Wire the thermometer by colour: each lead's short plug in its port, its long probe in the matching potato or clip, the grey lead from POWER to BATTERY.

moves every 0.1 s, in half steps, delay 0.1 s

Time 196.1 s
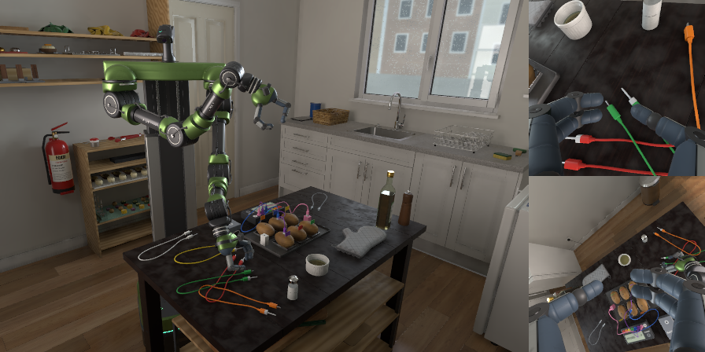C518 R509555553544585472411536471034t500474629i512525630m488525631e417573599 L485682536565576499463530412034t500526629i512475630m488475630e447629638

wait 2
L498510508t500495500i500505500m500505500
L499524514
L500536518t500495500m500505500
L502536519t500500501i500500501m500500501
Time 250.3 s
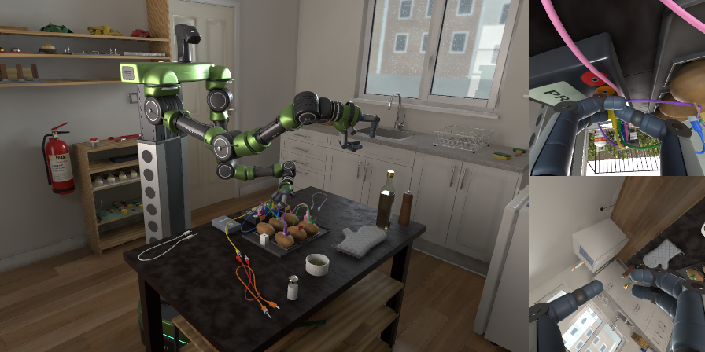C518 R578560521568569525427567515033t500474629i512524631m488525631e468574557 L515685670449578463542485410000t500505627i512502626m488486632e450646713

hold
hold
hold
hold
hold
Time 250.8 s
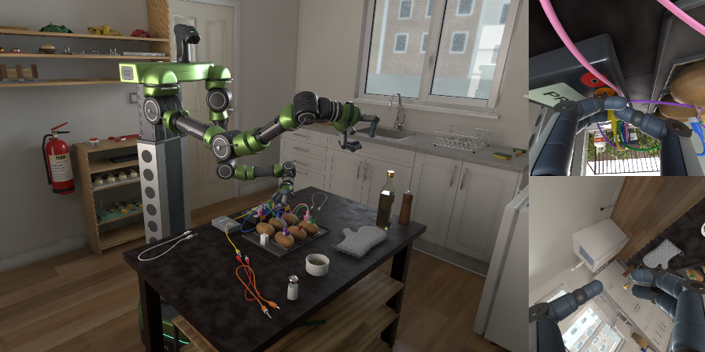C518 R578560521568569525427567515033t500474629i512524631m488525631e468574557 L515685670450578464542485410000t500505627i512503626m488485631e450646713

hold
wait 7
L496510501
L494502499t500482486i500507495m500521489
L494500499t500489491i500501498m500517491
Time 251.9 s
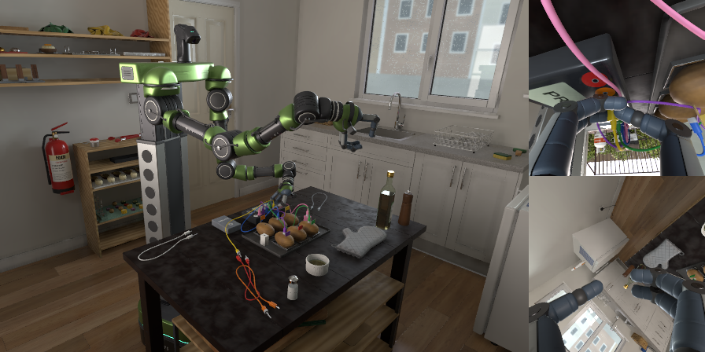C518 R578560521568569525427567515033t500474629i512524631m488525631e468574557 L515685670450579464542485410000t500505626i512503626m488485631e450646713

Lt500503499i500489503m500506497
L496500501t500513503i500481505m500498499
Lt500515503i500482504m500496499
Lt500514504i500482504
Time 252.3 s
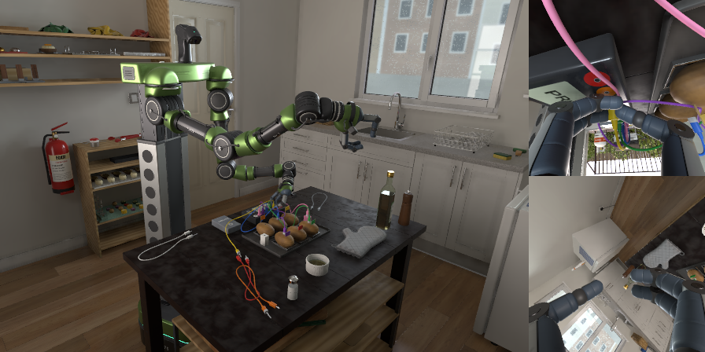C518 R579560521568569525427567515033t500474629i512524631m488525631e468574557 L515685670449578464542485410001t500508626i512496627m488485631e450646713

Lt500506502i500484504m500497500
Lt500501500i500485504m500499500
L497500504t500503499i500482504m500496500
L502492509t500506500i500479504m500492500
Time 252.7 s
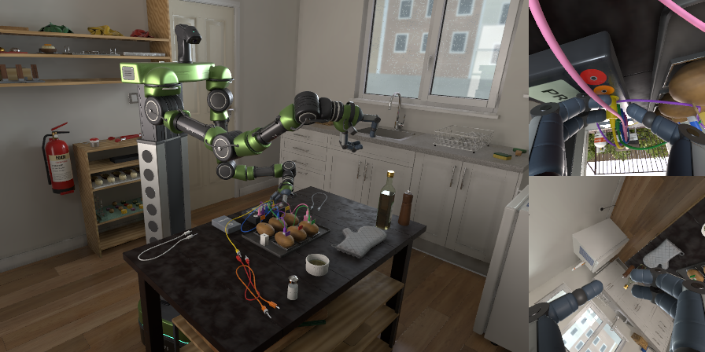C518 R579560520568569525427567515033t500474629i512524631m488525631e468574557 L515684670450579464541485410021t500521630i512484628m488481630e450646713

L509482514i500479504m500494500
L518466522t500503500i500484503
L526450530i500495501
L537428540i500508499
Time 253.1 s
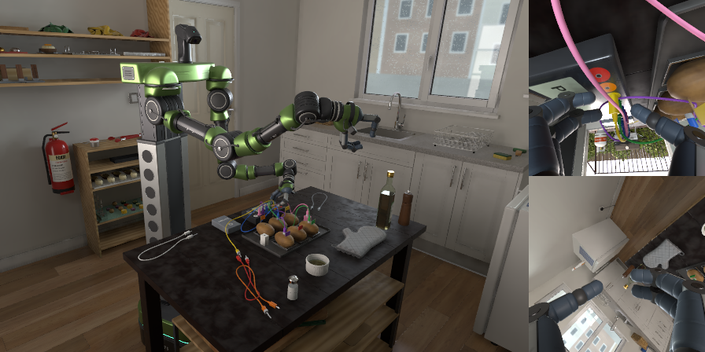C518 R579560521568569525427567515033t500474629i512524631m488525631e468574557 L516682672449578464542486410040t500526630i512464632m488475631e451646713

L542412545498502498500i500512499
L537402536498506489500
L525406517500510480500
L509426488501518474500
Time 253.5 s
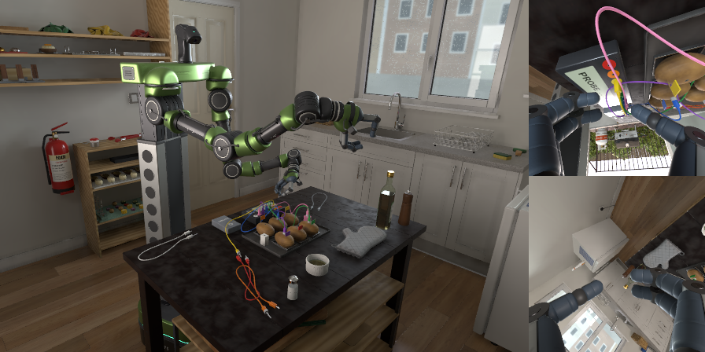C518 R579560521568569525427567515033t500474629i512524631m488525631e468574557 L523668679451579464540484410036t500526629i512472631m488475631e459644714

L496448462502524470500
L489470445500528469500
L487482436500530469500
L486488430500530471500
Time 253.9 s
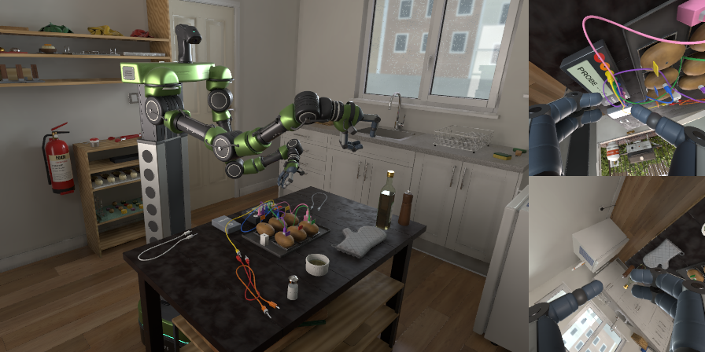C518 R579560521568569525427567515033t500474629i512524631m488525631e468574557 L524657674461587470525479406035t500526629i512474631m488475631e461644713

L484490427498530471500
L483490425496532471500
L481492423496532471500
L482492421496532471500
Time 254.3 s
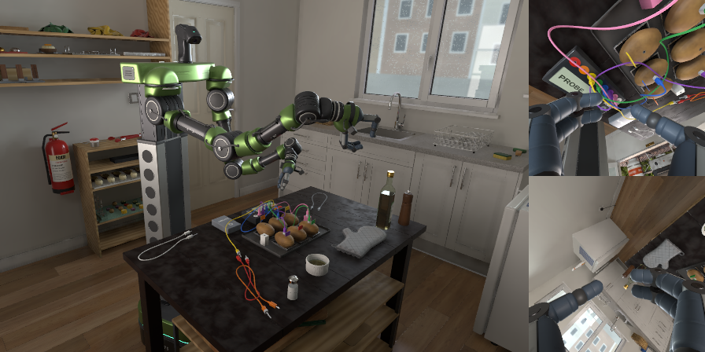C518 R579560521568569525427567515033t500474629i512524631m488525631e468574557 L523656661473593476503476403035t500526629i512474631m488475631e461644710

L482492421494532472500
L482492419494530472500
L482490419494530472500
L482490417492532472500
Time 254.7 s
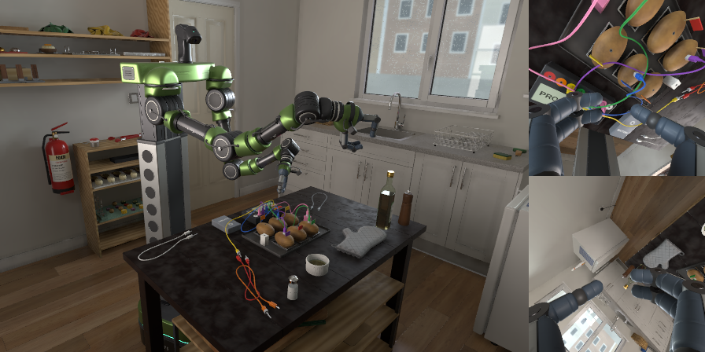C518 R579560521568569525427567515033t500474629i512524631m488525631e468574557 L520654645486597478477476406035t500526629i512474631m488475631e461644705

L481490414492532472500
L479492414492532472500
L479490412492530472500
L480490410490530471500
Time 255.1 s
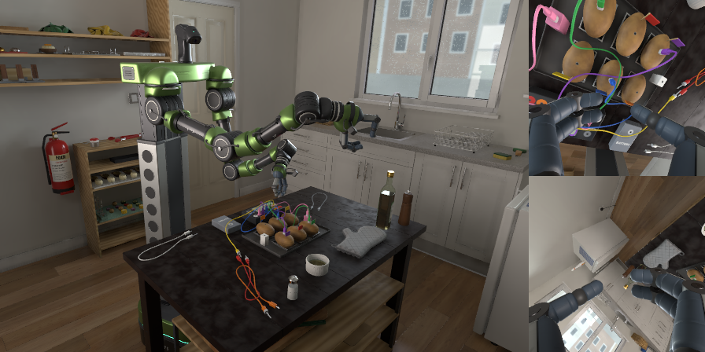C518 R579560521568569525427567515033t500474629i512524631m488525631e468574557 L517653630499597476455478413035t500526629i512474631m488475631e462643700

L480490410490530471500
L482492421491528476500
L483492435493522482500
L490494461496514489500
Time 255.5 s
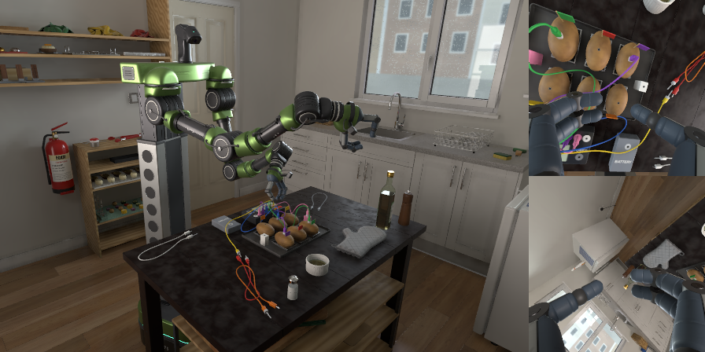C518 R579560521568569525427567515033t500474629i512524631m488525631e468574557 L515652616509595471439482423035t500526629i512474631m488475631e463642696

hold
hold
hold
hold
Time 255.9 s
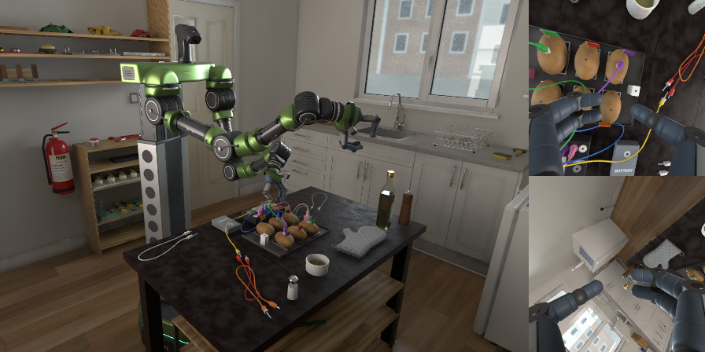C518 R579560521568569525427567515033t500474629i512524631m488525631e468574557 L514651611512594469434484427035t500526629i512474631m488475631e463641694

hold
R497494504 L498494502
R497482504e502478500 L498482502e502482498
R497462504e502460500 L498464502e502464498
R497444504e502442500 L499446504e502450498
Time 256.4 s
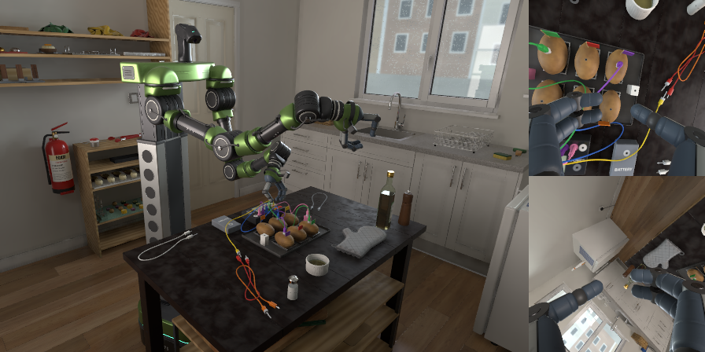C518 R579557520568569525427567515033t500474629i512524631m488525631e468572557 L513648611512594469434484427035t500526629i512474631m488475631e463639694

R497434504e502434498 L497436504e505446495
R497438504e502436498 L499438504e505446495
R499442504e502440500 L500444502e505446497
R499448504e502444500 L500450502e502448500
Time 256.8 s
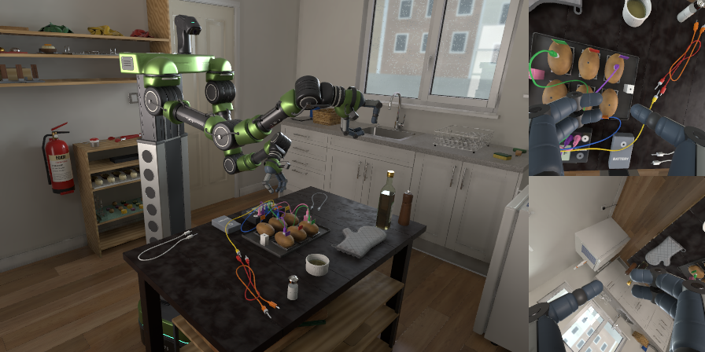C518 R579548521568569525427567515033t500474629i512524631m488525631e468564557 L513639611512594469434484427035t500526629i512474631m488475631e464632694

R499456504e500452502 L500458502e500450502
R497472504e500466502 L498474502e497462504
hold
hold
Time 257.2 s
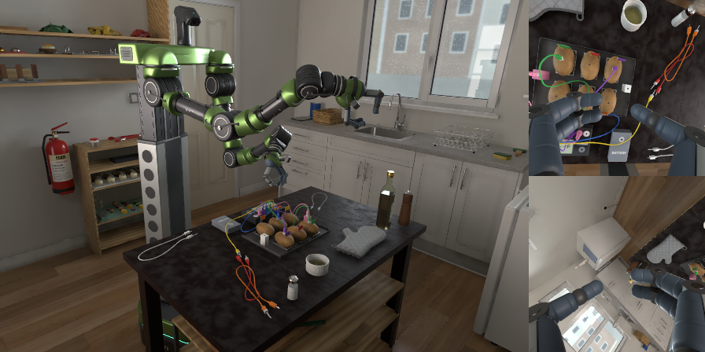C518 R579541521568569525427567515033t500474629i512524631m488525631e468556557 L513633611512594469434484427035t500526629i512474631m488475631e463623694

hold
hold
hold
L489508496497506495500
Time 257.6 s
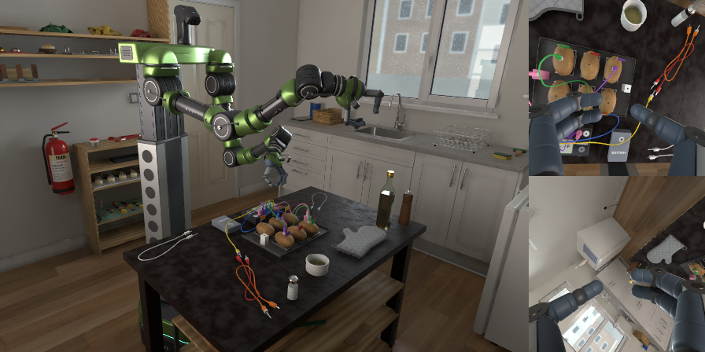C518 R579541520568569525427567515033t500474629i512524631m488525631e468555557 L513633611512594469434484427035t500526629i512474631m488475631e463623694

L477524485496512489500
L459542471493520482500
L447556460492526478500
L440564455491530474500
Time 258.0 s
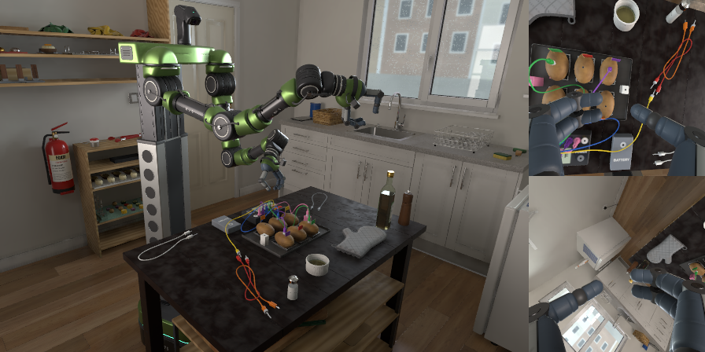C518 R579541521568569525427567515033t500474629i512524631m488525631e468555557 L509638607516593466427487433035t500526629i512474631m488475631e460624695

L438568453490532471500
L438570453490532471500
L436570452490532471500
L436570452488532471500
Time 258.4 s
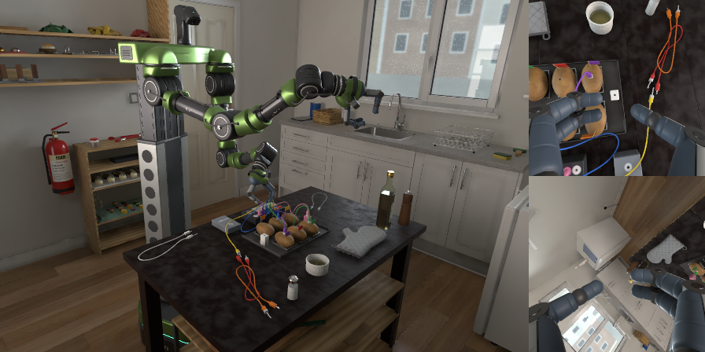C518 R579541520568569525427567515033t500474629i512524631m488525631e468555557 L499650598524587457415498448035t500526629i512474631m488475631e453625699

L436570452488532471500
L436570452490532471500
L436570454490532471500
L436570454489534473500
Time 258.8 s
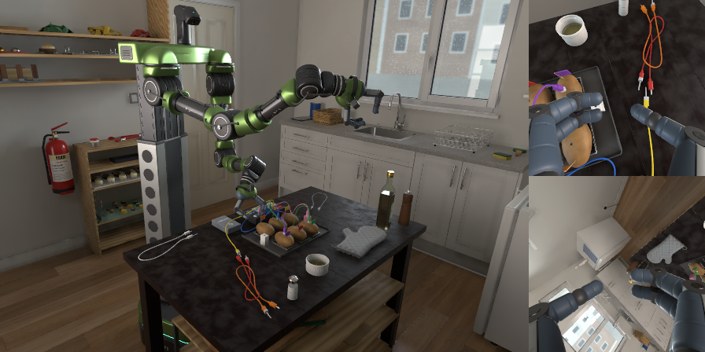C518 R579541520568569525427567515033t500474629i512524631m488525631e468555557 L488662588529580447407511465035t500526629i512474631m488475631e449626701

L436570454489534473500
L438568453489532473500
L440564455489530473500
L448554463490526478500
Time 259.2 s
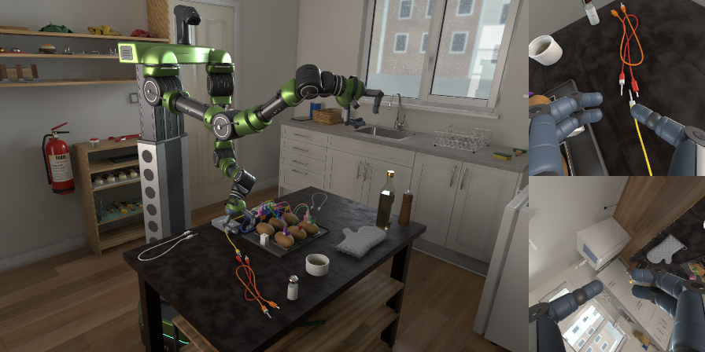C518 R579541520568569525427567515033t500474629i512524631m488525631e468555557 L477674579530571436405526483035t500526629i512474631m488475631e448626700

L459542473493522482500
L477524485
L489510496499506496500
hold
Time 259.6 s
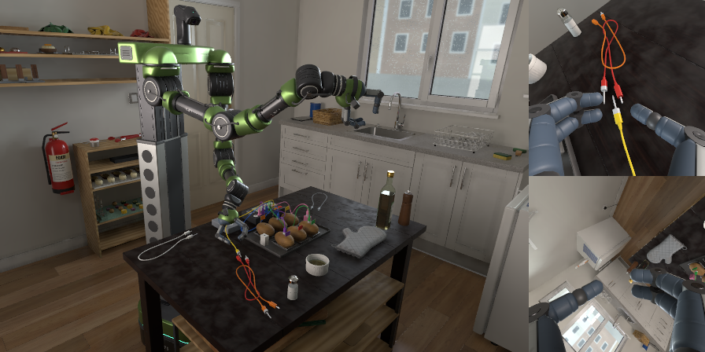C518 R579541520568569525427567515033t500474629i512524631m488525631e468555557 L471681574529566431406535493035t500526629i512474631m488475631e447625697

hold
L503514505t500496500i500505500m500504500
L509528506t500495500m500505500
L514538509t500495500i500505500m500505500
L514540509t500496500i500505500m500505500
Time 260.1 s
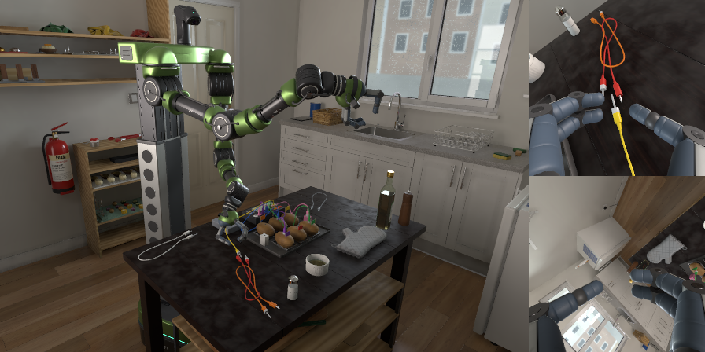C518 R579541520568569525427567515033t500474629i512524631m488525631e468555557 L471684575529566430406535493029t500523629i512477631m488477631e447625696

L511538508t500495497i500505498m500504498
L505536507t500499500i500502500m500502500
L503528505
L502520502t500498502i500503501m500503501
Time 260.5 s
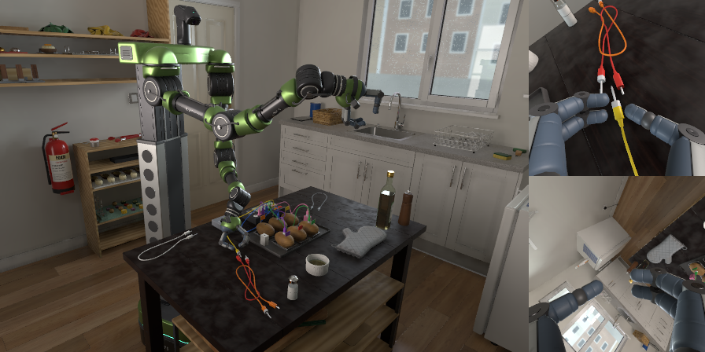C518 R579541520568569525427567515033t500474629i512524631m488525631e468555557 L473691576529566430406535493019t500518628i512482630m488482630e448625695

L500510502t500496501i500505500m500504501
L500506502t500495500i500505500m500505500
Lt500495500i500505500m500505500
L500504502t500495500i500505500m500505500
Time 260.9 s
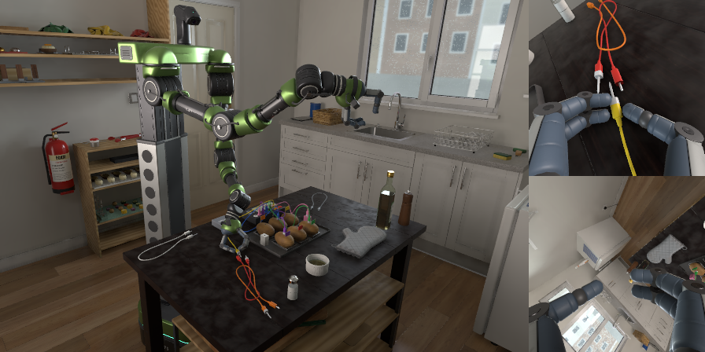C518 R579541520568569525427567515033t500474629i512524631m488525631e468555557 L474694576529566430406535493013t500515629i512486631m488485631e449625694

Lt500496501i500505500m500505500
Li500505499m500502500
Lt500501500i500505500m500501500
Lt500496497i500503498m500503498
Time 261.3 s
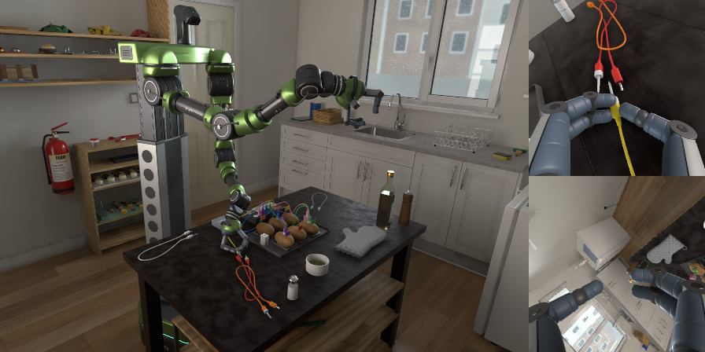C518 R579541521568569525427567515033t500474629i512524631m488525631e468555557 L474694576529566430406535493005t500511630i512491631m488488631e449625694

Lt500487491i500508495m500510495
Lt500481485i500512491m500516491
Lt500481485i500512491m500519489
Lt500483487i500509494m500520488
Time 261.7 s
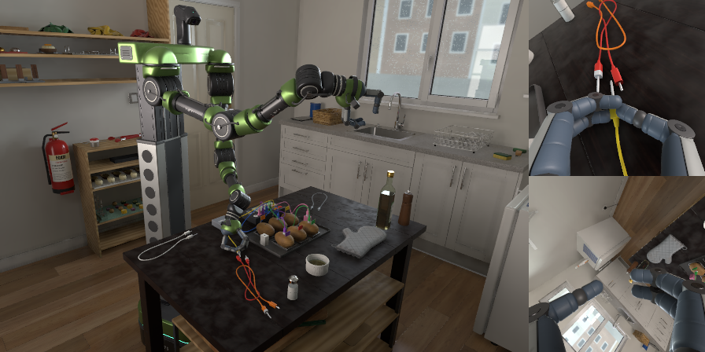C518 R579541520568569525427567515033t500474629i512524631m488525631e468555557 L474694576529566431406535493000t500507627i512498627m488487630e449625694

Lt500485489m500521488
hold
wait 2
L501488504
L503472507
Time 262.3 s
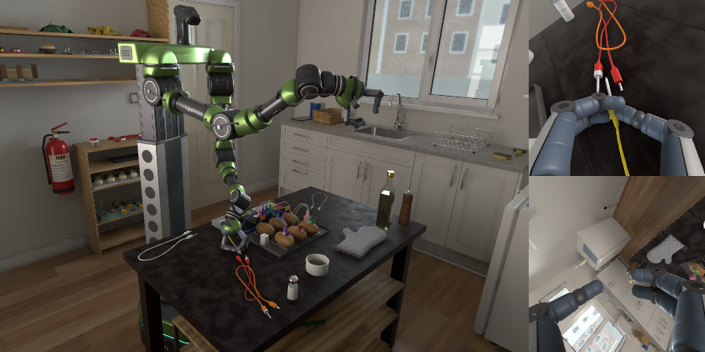C518 R579541520568569525427567515033t500474629i512524631m488525631e468555557 L474694576529566430406535493000t500506626i512501626m488487630e449625694

L506452509t500487491i500506496
L509436514t500490494i500503498m500518489
L516416522502498502500t500493498i500501500m500515492
L524400532505494507500t500496500i500499501m500513493
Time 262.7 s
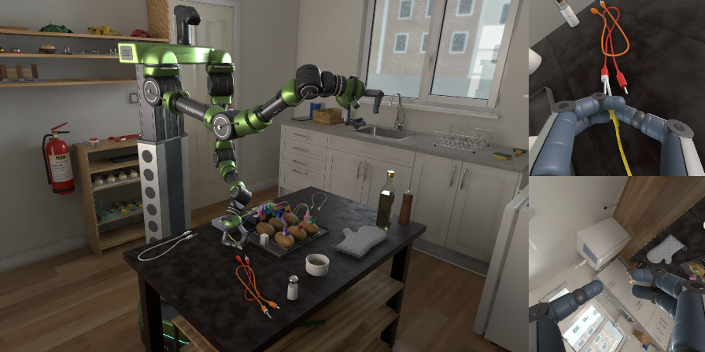C518 R579541520568569525427567515033t500474629i512524631m488525631e468555557 L475687577529566431406535494000t500506626i512501626m488487631e448625697

L537396540509488514500t500495498m500514492
L545406550514482521500t500492495i500503498m500515490
L549426551517478526500t500489493i500505497m500517489
L549446551521476527500t500487491i500506495m500518487
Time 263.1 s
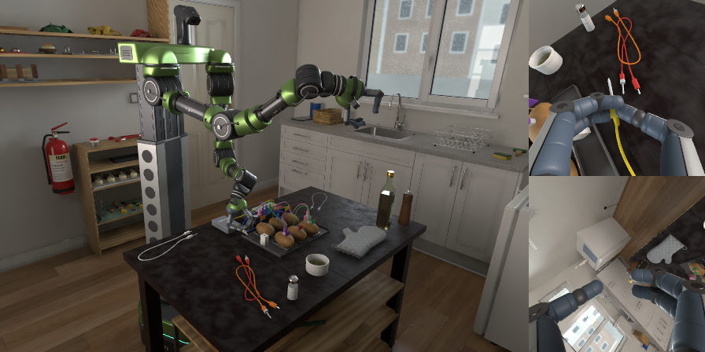C518 R579541520568569525427567515033t500474629i512524631m488525631e468555557 L481669584528573437404526488000t500507628i512499627m488487631e448626701

L549462551523474529500t500486490i500507495m500520486
L547472551523474529500t500484488i500508493m500522484
L547480551521474529500t500486490i500507494m500521485
L545482548521474529500t500489494i500505497m500520487
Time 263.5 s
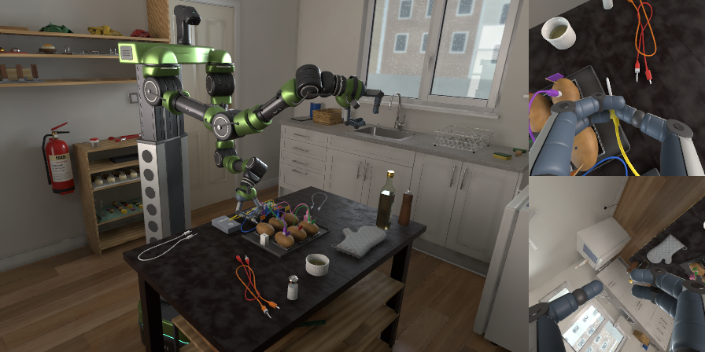C518 R579541520568569525427567515033t500474629i512524631m488525631e468555557 L489663592523583449403513477000t500506627i512501626m488487631e451626699

L545484548521474529500t500493497i500502499m500517489
L545486548523474529500t500496499i500500501m500515491
L547488549523476529500t500495499i500500499
L547488549523476529500
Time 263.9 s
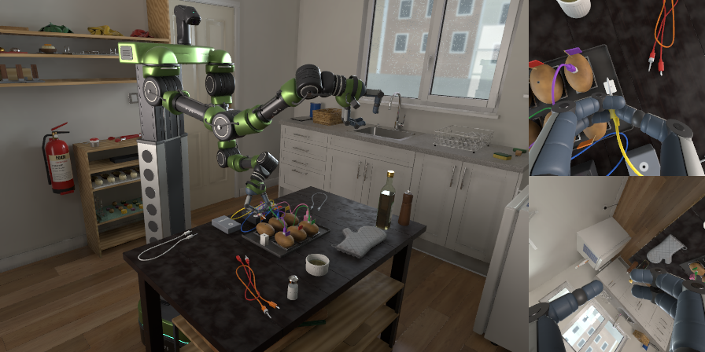C518 R579541520568569525427567515033t500474629i512524631m488525631e468555557 L497661601514592463407500463000t500507628i512500627m488487631e455625697

L547490551521474529500
L545490550521474529500
L545490550521474529500
L545490550522476531500
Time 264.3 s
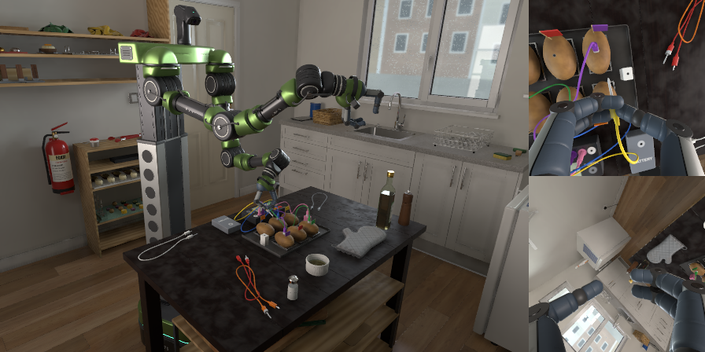C518 R579541520568569525427567515033t500474629i512524631m488525631e468555557 L506659611500598478416488447000t500507629i512499627m488487631e462623694

L545490550522474531500
L545490550523474529500
L545492550523474529500
L545492550521476529500
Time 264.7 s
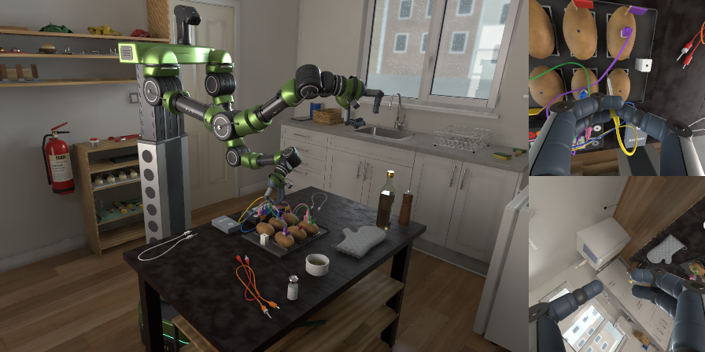C518 R579541520568569525427567515033t500474629i512524631m488525631e468555557 L512658618486598488427482434000t500507629i512499627m488487631e468621692

L545494550521476529500
L545496550521476529500m500515489
L544500552523474529500
L543500550523474529500
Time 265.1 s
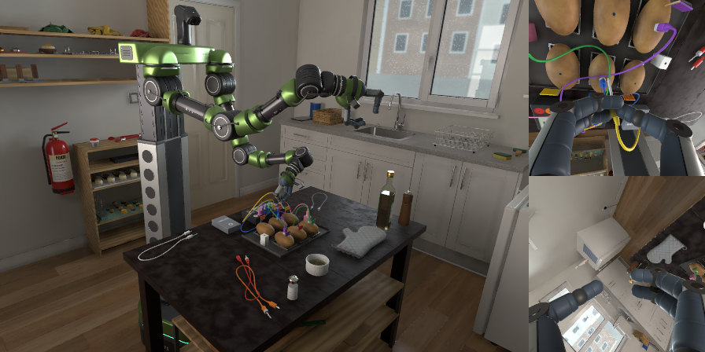C518 R579541520568569525427567515033t500474629i512524631m488525631e468556557 L520657627469595497441479422000t500507629i512499627m488487631e476618691

L543504550521476529500
L543508550521476529500
L543516550521476529500
L541524549521476527500
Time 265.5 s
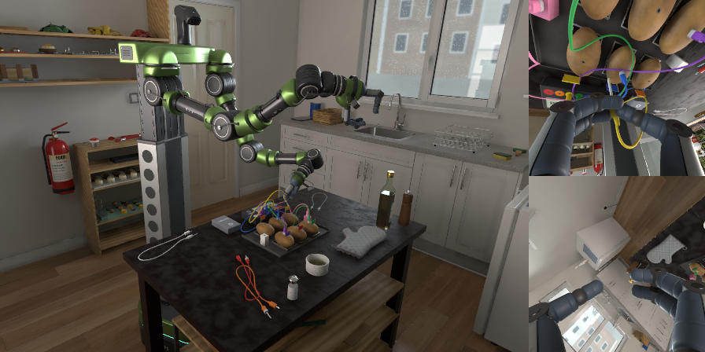C518 R579541521568569525427567515033t500474629i512524631m488525631e468556557 L527658636452588503458480411000t500507629i512499627m488487631e485614691

L532536541518480522500
L522542531513486515500
L512532519507492507500i500502498m500517488
L504516509t500492496i500504497m500518487
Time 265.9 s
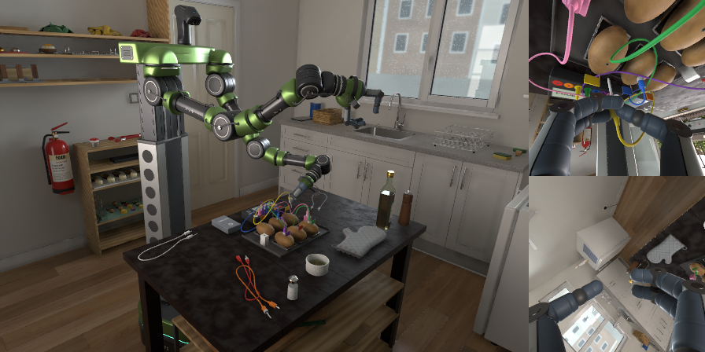C518 R579541521568569525427567515033t500474629i512524631m488525631e468556557 L533663643439579506472485405000t500507629i512499627m488487631e493609692

hold
Lt500495499i500501499m500516489
Li500501499m500516488
hold
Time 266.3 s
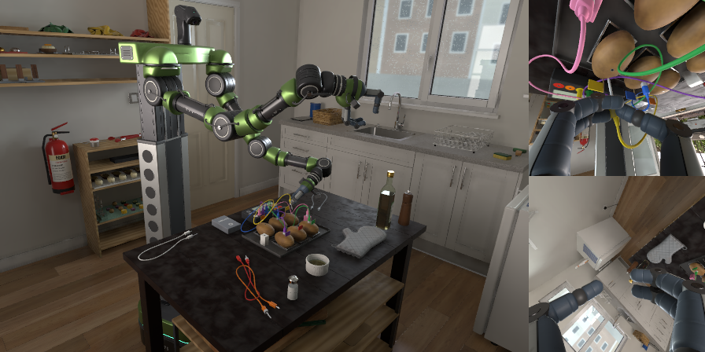C518 R579541521568569525427567515033t500474629i512524631m488525631e468556557 L534665644438578505474486404000t500507629i512499628m488487631e495608692

Lt500495498
L492504498
L483512494
L479514492
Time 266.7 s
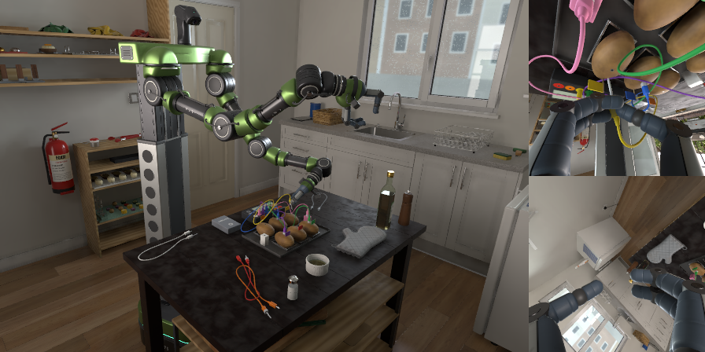C518 R579541521568569525427567515033t500474629i512524631m488525631e468556557 L534666644438578505474486405000t500507630i512499628m488487631e494608692

L485510495
hold
hold
L498498502
